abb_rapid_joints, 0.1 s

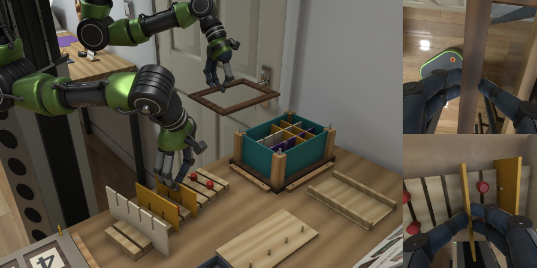R joints 1 -12 111 29 -85 115, 402 -191 78, -6 -13 -99, -42 -89 14, 0, tips 0 -9 144, 12 7 146, -12 7 146. L joints 11 -17 125 28 -79 135, 396 228 143, 0 0 -100, 81 -58 0, 17, tips 0 18 145, 12 -16 146, -12 -16 146. Torso joints 845. Base. Camera 658 -795 566, -26 83 -49, 96 29 -2
T_ROB_R: MoveAbsJ [0.8,-12.0,111.1,28.7,-85.0,115.5], vmax, fine, tool0;
T_ROB_R: g_MoveTo 0.0;
T_ROB_R: Set_thumb [0.0,-8.8,144.5];
T_ROB_R: Set_index [11.5,7.0,146.5];
T_ROB_R: Set_middle [-11.5,7.2,146.0];
T_ROB_L: MoveAbsJ [10.6,-17.4,125.2,28.2,-79.1,135.4], vmax, fine, tool0;
T_ROB_L: g_MoveTo 16.9;
T_ROB_L: Set_thumb [0.0,17.7,144.8];
T_ROB_L: Set_index [11.5,-16.4,146.5];
T_ROB_L: Set_middle [-11.5,-16.4,145.9];
Set_torso [845.0];
Set_base [0.0,0.0,0.0];

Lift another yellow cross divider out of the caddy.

T_ROB_R: MoveAbsJ [0.9,-11.9,110.9,28.8,-85.0,115.3], vmax, fine, tool0;
T_ROB_R: Set_thumb [0.0,-10.8,144.5];
T_ROB_R: Set_index [11.5,9.0,146.5];
T_ROB_R: Set_middle [-11.5,8.2,146.0];
T_ROB_L: MoveAbsJ [10.7,-17.4,125.2,28.3,-79.1,135.4], vmax, fine, tool0;
T_ROB_L: g_MoveTo 2.0;
T_ROB_L: Set_thumb [0.0,-3.6,135.7];
T_ROB_L: Set_index [11.5,2.2,138.8];
T_ROB_L: Set_middle [-11.5,1.2,138.2];
Set_base [0.2,0.0,0.0];
